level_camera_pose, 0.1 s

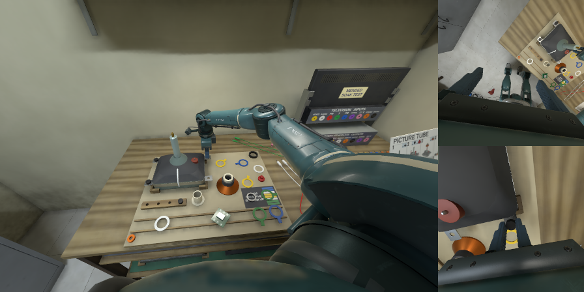R -61 507 567, 0 100 1, -9 -1 100, 20. L -416 17 199, 0 100 0, 82 0 57, 110. Base. Head -34 39. Camera 582, 0 62 78, 100 0 0
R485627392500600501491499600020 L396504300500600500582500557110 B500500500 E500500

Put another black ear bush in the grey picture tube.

R485629392500600501491499600015
